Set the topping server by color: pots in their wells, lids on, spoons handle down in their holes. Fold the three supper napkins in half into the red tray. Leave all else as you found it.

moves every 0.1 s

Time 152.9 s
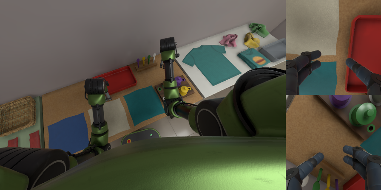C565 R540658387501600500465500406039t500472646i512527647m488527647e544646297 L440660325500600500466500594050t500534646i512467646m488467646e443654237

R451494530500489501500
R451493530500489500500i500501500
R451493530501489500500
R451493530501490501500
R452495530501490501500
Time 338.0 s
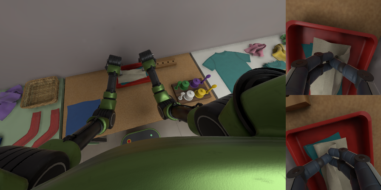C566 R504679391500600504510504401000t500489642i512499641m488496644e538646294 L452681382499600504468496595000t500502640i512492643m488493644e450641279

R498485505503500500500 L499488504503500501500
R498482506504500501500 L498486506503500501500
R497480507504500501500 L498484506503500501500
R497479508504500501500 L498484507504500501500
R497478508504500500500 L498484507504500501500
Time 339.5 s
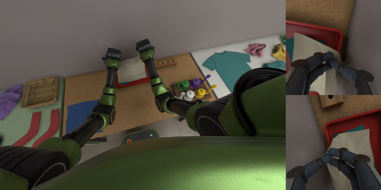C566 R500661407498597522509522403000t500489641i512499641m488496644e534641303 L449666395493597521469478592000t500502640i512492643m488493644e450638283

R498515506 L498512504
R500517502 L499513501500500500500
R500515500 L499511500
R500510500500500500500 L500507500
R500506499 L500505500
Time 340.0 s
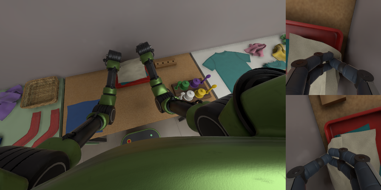C566 R499667409497597523509523403000t500489641i512499641m488496644e534641302 L449671397493597521469477592000t500502640i512492643m488493644e450638283

R500503499
R500501499
hold
hold
hold
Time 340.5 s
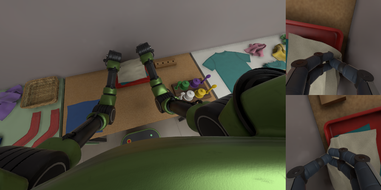C566 R499668409497597523509523403000t500489641i512499641m488496644e534641302 L449672397493597522469477592000t500502640i512492643m488493644e450638283

hold
hold
hold
hold
hold
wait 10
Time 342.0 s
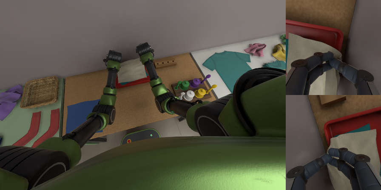C566 R499668409497597523509523403000t500489641i512499641m488496644e534641302 L449672397493597522469477592000t500502640i512492643m488493644e450638283

hold
hold
hold
hold
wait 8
R500500498499500500500 L500500499499500500500
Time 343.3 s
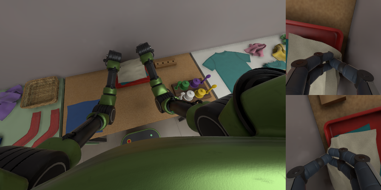C566 R499668409497597523509523403000t500489641i512499641m488496644e534641302 L449672397493597522469477592000t500502640i512492643m488493644e450638283

R500501497 L500502498
R501504494498501499500 L499505498499500499500
R502506492497501499500 L499508498499500499500
R502508488496500499500 L499510498498500499500
R503509486495500499500 L500512497497500499500
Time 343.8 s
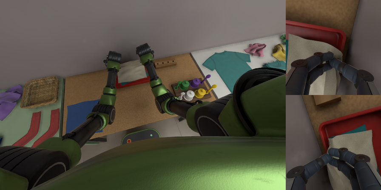C566 R500670407498598520509520402000t500489641i512499641m488496644e534642302 L448675396493598520469479593000t500502640i512492643m488493644e450638284

R503509484494500499500 L501512495496500499500
R503509484494500500500 L501512493496500498500
R503509483494500500500 L502510490495500498500
R504509484494500500500 L502508488494500498500
R504510484494500499500 L503506487494500498500
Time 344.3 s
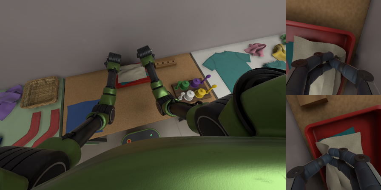C566 R501675400499599510509510401000t500489641i512499641m488496644e535643299 L449680393496599512469487594000t500502640i512492643m488493644e450638284

R504510485495500499500 L503506486494500498500
R503511485495500499500 L503506486494500498500
R503511485496500500500 L503505485494500498500
R503512485496500500500 L503505485495500498500
R503512485496500500500 L503504485495500498500
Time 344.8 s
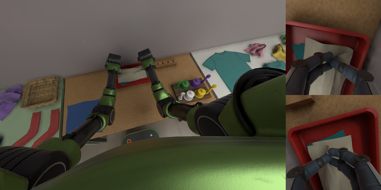C566 R503680394500600504509504400000t500489642i512499641m488496644e537645296 L451683387499600504468496595000t500502640i512492643m488493644e450638283

R503511487496500500500 L503504487496500499500
R502509489497500500500 L503503489496500499500
R502507492 L502503492
R501505494499500500500 L501501494
R501502496499500500500
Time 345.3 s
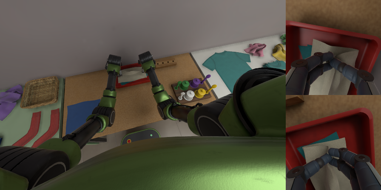C566 R504684390500600500509500400000t500489642i512499641m488496644e538646294 L451684383500600500468500595000t500502640i512492643m488493644e450639281

hold
hold
L500500499
hold
hold
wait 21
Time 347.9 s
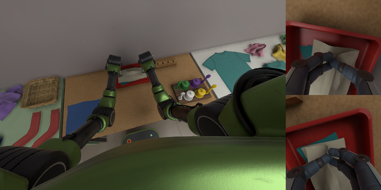C566 R504684390500600500509500400000t500489642i512499641m488496644e538646294 L451684383500600500468500595000t500502640i512492643m488493644e450640281

hold
hold
hold
hold
hold
hold
hold
hold
hold
hold
hold
hold
hold
hold
hold
hold
hold
hold
hold
hold
hold
Ri500491495
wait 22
R500500498 L500499498
R501500497 L501499496
R501501495501500500500 L501500494
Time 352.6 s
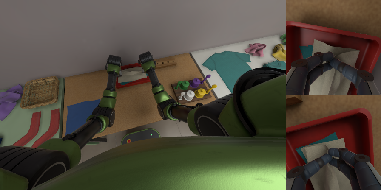C566 R504684389500600500509500400000t500489642i512499641m488496644e538646294 L452684383500600500468500595000t500502640i512492643m488493644e450640281

R501501494 L502501493
R501501493 L501501493
R501501493 L501501494
L501501495
R501501496 L501501496t500482489i500513494m500519491
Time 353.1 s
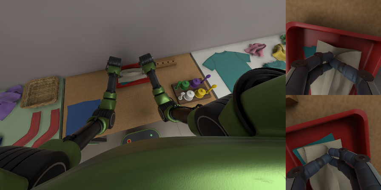C566 R504685387500600500509500400000t500489642i512499641m488496644e539647291 L452685381500600500468500595000t500502640i512492643m488493644e450641279

R501500497t500513494i500499499m500491494 L501500496t500490495i500507497m500511495
R501500496t500500501i500512504m500511500 L500500496t500507502i500496501m500497500
R501500496t500490504i500522506m500521502 L501500496t500520505i500487503m500486502
R501499495t500487504i500522505m500521501 L501499496t500522505i500486503m500484502
R501499495t500487504m500521502 L501499495
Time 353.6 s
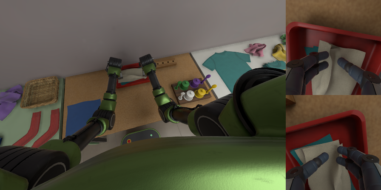C566 R505685386500600500509500400020t500480645i512519646m488515646e539648290 L453685379500600500468500595022t500520645i512481646m488481646e450642277

R501499495t500494501i500506501m500511501 L500499495t500507501i500495501m500494501
R501499496t500499500m500505501 L500499495m500499500
R501499496 L501499496
R500498496 L501498496
R500498496 L501497496
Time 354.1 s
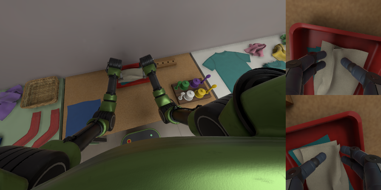C566 R505685384500600500509500400028t500477645i512522647m488522647e540648289 L453685378500600500468500595029t500524646i512478646m488478647e450642276

R500495496 L501495497
R501493497 L501493497
R501490497 L500491497
R501488497 L500488497
R500485498 L500486498
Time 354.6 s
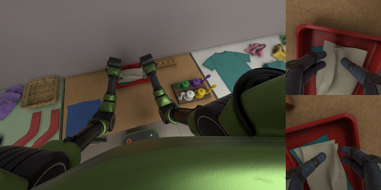C566 R506682383500600500509500400028t500477645i512522647m488522647e540648288 L453682377500600500468500595029t500524646i512478646m488478647e450643276

R500483498 L500483498
R500482497 L501482498
R500481496 L501481497
R501481496 L501481496
R501483496 L501482496
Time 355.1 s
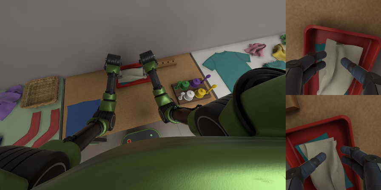C566 R506674382500600501509501400028t500477645i512522647m488522647e539648290 L453674376500600500468500595029t500524646i512478646m488478647e450642276

R501485497 L500485497
R500489497 L500488497
R500492498
hold
hold
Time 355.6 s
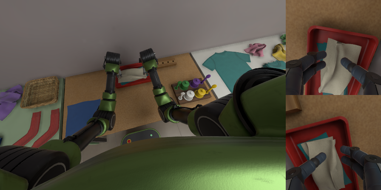C566 R506670382500600500509500400028t500477645i512522647m488522647e539647290 L453671375500600500468500595029t500524646i512478646m488478647e450642277

hold
R500500497 L500499496
R499500493 L500499493
R498499487500499499500 L499499486
R498498480t500499500 L497498479m500499500
R497498472500498500500 L496498470
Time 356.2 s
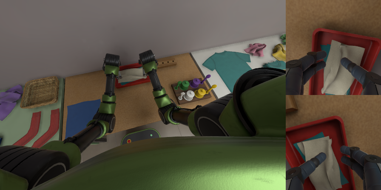C566 R505670377501600500510500401028t500477645i512522647m488522647e539648288 L453670371500600500468500595029t500524646i512478646m488478647e450643274

R496499465500498500500i500501500m500501500 L495498463t500501500i500499500
R495499458500497500500 L494498455500501500500
R494499453 L493498450
R494499451499497500500 L492500447i500499500
R494500450499497500500t500499500i500501500m500501500 L492501446t500501500i500499500m500499500
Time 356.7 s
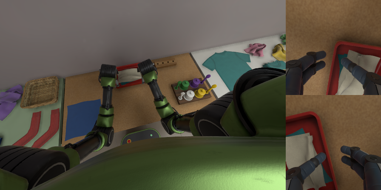C565 R503670360501600501514501401030t500476646i512523647m488523647e543652276 L450670351500600500469500595031t500525646i512477646m488477647e448650258

R494502450499497500500 L493502446
R493504450 L493503446500501500500i500499500
R493505450500498500500 L493505446
R493507450500497500500t500499500i500501500 L493507446
R493508451 L493509447
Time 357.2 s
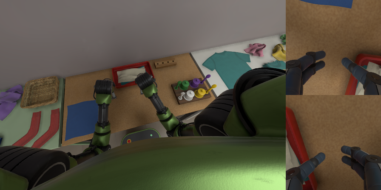C565 R500672339501600501518501402032t500475646i512524647m488524647e551654261 L447672329500600501470499595032t500525646i512476646m488476647e446654236

R493510451499498500500 L493510447t500501500i500499500m500499500
R493511451499498500500 L493511447
R493512451499498500500m500501500 L493512447500500501500
R492512452500497501500 L493512447
R492513452 L494512448
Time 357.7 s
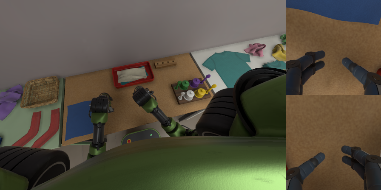C565 R497677318501600501521501402033t500474646i512525647m488525647e562653252 L444677307500600501470499595034t500526646i512475647m488475647e443651211

R493512455500498500500 L494512452
R494511460499498500500t500499500i500501500m500501500 L495511456501500500500
R495509467 L495509464
R496507474 L496507471
R497505481 L497505479
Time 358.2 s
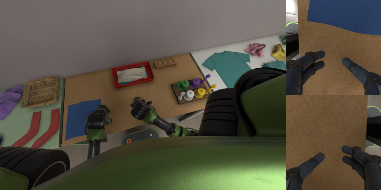C565 R498680307501600501524500403035t500473646i512525647m488525647e576650254 L445680294500600502469498595034t500526646i512475647m488475647e447643192

R498503488 L498503486
R499502493500499500500
L500501497
hold
hold
hold
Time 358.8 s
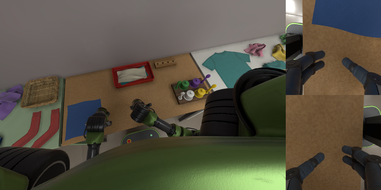C565 R497681304501600501524500403035t500473646i512525647m488526647e577650254 L445681290500600502469498595034t500526646i512475647m488475647e447640187

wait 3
R500500501 L501500501
hold
hold
L500500500
hold
hold
B500503500
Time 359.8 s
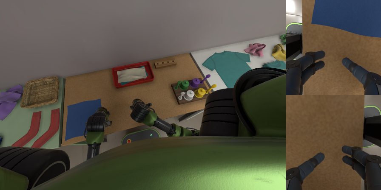C565 R497681304501600501524500403035t500473646i512525647m488526647e577650254 L445681291500600502469498595034t500526646i512475647m488475647e447641188

B499511500
B497522500
B495534500
B494545500
B493554500
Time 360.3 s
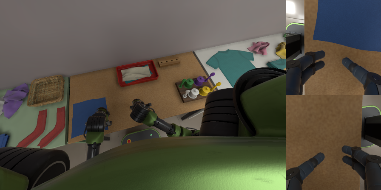C565 R487682301500600500523500403035t500473646i512525647m488526647e566650250 L435682288499600502470498596034t500526646i512475647m488475647e435641185

B493560500
B493564499
R501500500 B492565499
B492564500
B492561500
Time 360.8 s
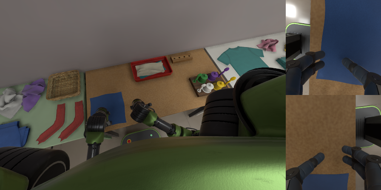C565 R489682301501600500524500403035t500473646i512525647m488526647e569651251 L437682287500600502469498595034t500526646i512475647m488475647e438641185

B493556500
B494549500
B495539500
B496528500
B498517500
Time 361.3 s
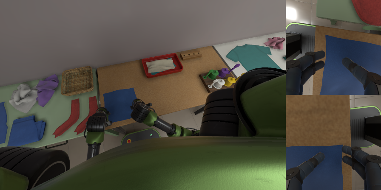C565 R493679302501600501523500403035t500473646i512525647m488526647e573648251 L441680290500600502471498596034t500526646i512475647m488475647e441639187

hold
hold
hold
hold
hold
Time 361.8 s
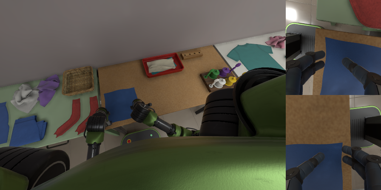C565 R493680302500600500523500403035t500473646i512525647m488526647e572648251 L441679290499600502471498596034t500526646i512475647m488475647e440639187

R498502499 L498502499
R498504499500501500500 L499504499500499500500
R498509498500502500500 L498509499500498500500
R497513497500503500500 L498513498500497500500
R495516497500503500500 L496516498500497500500
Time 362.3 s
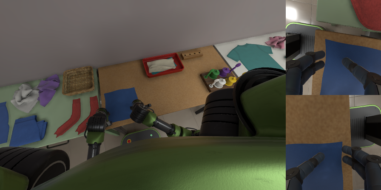C565 R493682302501600500521500402035t500473646i512525647m488526647e572648251 L440682290500600502469498595034t500526646i512475647m488475647e441638187

R494517497500503500500 L496517497500497500500
R494517496500503500500 L496517497500497500500
R495517496500503501500 L496517497500497500500
R496513497500503501500 L497514498500497500500
R498510498 L498510499
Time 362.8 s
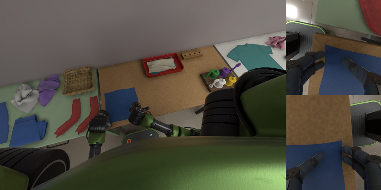C565 R490689301500600500517500401035t500473646i512525647m488526647e572648253 L439689289500600501465499594034t500526646i512475647m488475647e442637185

L499505499
hold
hold
hold
R500501500 L500500500
R500502500 L500502500
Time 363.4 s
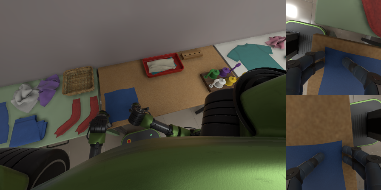C565 R490691300500600500516500401035t500473646i512525647m488526647e572648253 L438691288500600502464498593034t500526646i512475647m488475647e442637185

R500503500 L500504500
R500504500 L500505500
R500504500 L500505500
R500505500
Rt500501500
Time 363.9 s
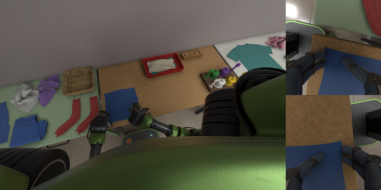C565 R490691301500600500516500401035t500473646i512525647m488525647e572648253 L438691289500600502464498593034t500526646i512475646m488475646e442637186

R500504500 L500504500
hold
R500503500
hold
Rt500502500 Li500500501
Rm500499500
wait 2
Rt500506500i500495500m500495500 Lt500495500i500505500m500504500
L500503500
R500503500499500500500 L500503500499500500500m500505500
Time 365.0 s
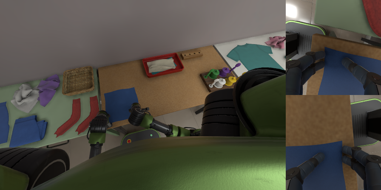C565 R490691301500600501516501401032t500474646i512525647m488522647e572648253 L438691289499600502464498593032t500525646i512475647m488477646e442637186

Rt500501499i500494500m500495500 Lt500500499m500505500
Ri500494500m500495500 Lt500501500i500506500m500505501
Ri500495500m500495500 Lt500501500i500505500m500505500
Ri500495500m500495500 Li500505500m500505500
Ri500495500m500495500 Li500506500m500506500
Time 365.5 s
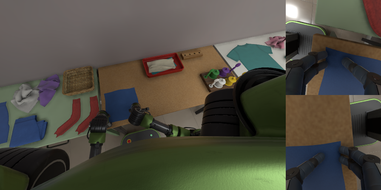C565 R490691301500600500516500401027t500474645i512519647m488518647e572648253 L438691289499600501464499593028t500526646i512480647m488482647e442638186

R500504501t500500501i500495500m500495500 L500504501i500506500
Ri500494500m500494500 Li500506500m500506500
R500503502 Li500506500m500501500
Rt500500499i500493499m500493499 Li500506500
Rt500500499i500493499m500493499 Li500506500
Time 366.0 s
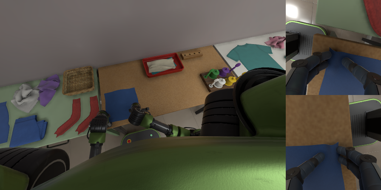C565 R490691301500600499516500401023t500474646i512513647m488516648e572648253 L438691289500600501464499593023t500526646i512488647m488483647e442638186

Ri500494500 Li500506500
Ri500495500m500497499 Li500507500
Ri500495500 L499503502i500507499
Ri500497499 Li500508499
Rt500511497i500490496m500490496 Li500508499
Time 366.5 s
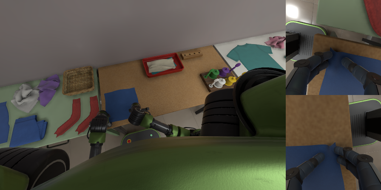C565 R489691301500600499516499401020t500474645i512510647m488513647e571648253 L438691289499600500464500593022t500525646i512489648m488483647e442638186

Rt500522492i500482491m500482492 L499504502
Rt500530486i500475487m500476488 Li500509498
Ri500481490m500481491 Li500510498
Rt500517492i500483492m500488495
hold
Rt500517492i500483491m500491496 Lt500488496i500514493m500510496
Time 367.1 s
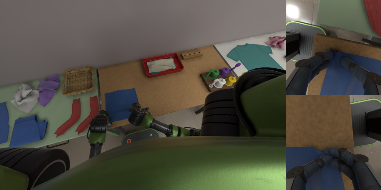C565 R490692301500600500516500401000t500490640i512499643m488495640e572648253 L438691288499600500464500593022t500525646i512490649m488483647e442638186

Rt500518491i500482490m500490495 Lt500476490i500523488m500519492
Lt500469485i500529483m500525488
Ri500481490m500489494 Lt500478488i500519489m500519491
Rt500519490 Lt500481491m500512495
Lt500482491
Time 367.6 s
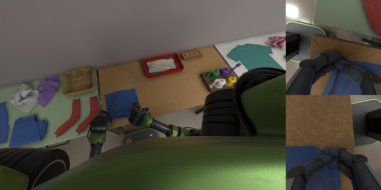C565 R490692300500600500516500401000t500490641i512498644m488494641e572648252 L438692288499600501464499593000t500511640i512503643m488499641e442638185

Ri500481489 Li500518490
Rm500489494 Lt500481490i500519490m500512494
R500500500 L500499500
R500499500 L500498500t500480490
R500496500t500520490 L500496501i500519489
R500493501m500489493 L500494501m500512494
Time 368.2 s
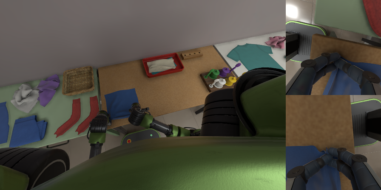C565 R490691300500600500516500401000t500490641i512498644m488494641e572648253 L438691288499600501464499593000t500511641i512503644m488500642e442638186

R500490501i500480489 L500492502500500499500t500479489
R500487501t500520489 L500489502m500513493
R500486502 L499488503
R499485504i500480488m500488493 L499487504
R499486505 L499488504500501500500
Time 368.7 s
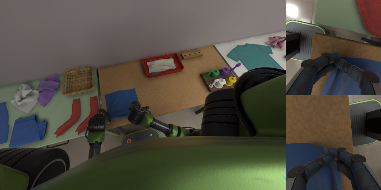C565 R490686301500600500516500401000t500490641i512497645m488494641e571649253 L438687290500600501464499593000t500511642i512503644m488500642e443638187

R499487506500500499500 L500487505
R499487507t500521489 L500487505
R499487507 L500487505500501500500
R499488507i500480488 L500489504
R499490506 L500490504
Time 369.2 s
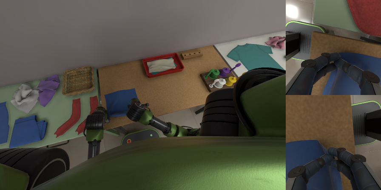C565 R489681304501600500516500401000t500490642i512497645m488494642e567649254 L438682292500600501465499594000t500511642i512503644m488500642e444640190

R499492504 L500493502
R499495502t500521488 L500495502
R500497501
hold
hold
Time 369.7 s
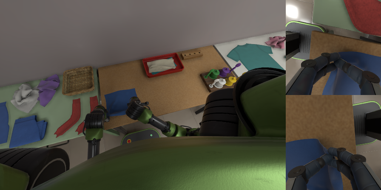C565 R489679305501600500516500401000t500490642i512498645m488494642e565650254 L438680293500600501466499594000t500511642i512503644m488500642e444641191

hold
R500498501 L500498500
R500497502501500500500 L500497502501500500500
R500494505502500501500 L500494505
R500492507 L500491508502500501500
R499488511503501501500 L500487511503500502500
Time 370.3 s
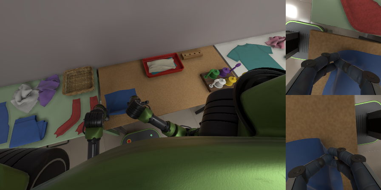C565 R489677307500600501516501401000t500490642i512498645m488494642e565650254 L437678295500600502466498594000t500511642i512503644m488500642e444641192

R499485514504501501500 L500484514504500502500
R499481517505501501500 L500481517504500502500
R499478520506500501500 L500478520505500502500
R499474524507500501500 L500474523505500502500
R499472526507501501500 L500471526506500502500
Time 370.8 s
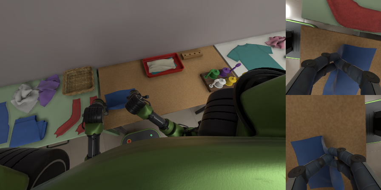C565 R488669315499600508515508401000t500490642i512497645m488494642e560650255 L437670302497600508466491594000t500511641i512503644m488500642e443644199

R501471527508501501500 L501470527506501502500
R502471528508501501500 L502470528507501503500
R504472528508501501500 L504471528507500503500
R505472529507501501500 L505471528507500503500
R507473529507501501500 L507472529507500502500
